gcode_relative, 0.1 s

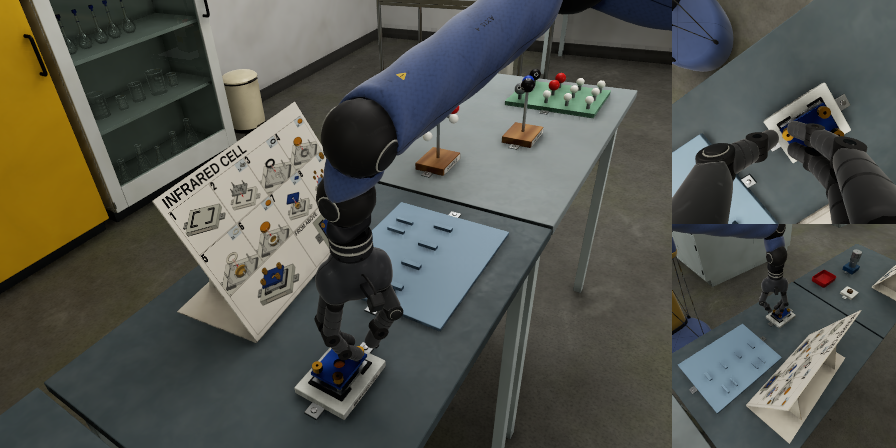R 797 227 61, 0 0 -100, 67 74 0, 11, tips 0 -18 177, 15 14 178, -15 16 178. Camera 490 718 684, 46 -69 -57, -86 -49 -10

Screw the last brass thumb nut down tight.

G91 G1 X0.6 Y-0.1 Z0.1 A-0.2 B-0.3 C11.0 S13.0
